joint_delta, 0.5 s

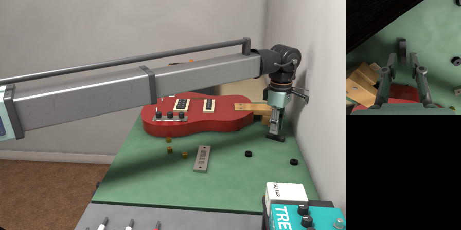R joints 59 91 281 284 0 -91 59, 578 -878 45, 0 0 -100, -88 48 0, 25. Torso joints 621. Base. Camera -322 -708 526, 88 16 -44, 16 -99 -5

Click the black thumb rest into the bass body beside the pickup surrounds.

R500487500500500513500500
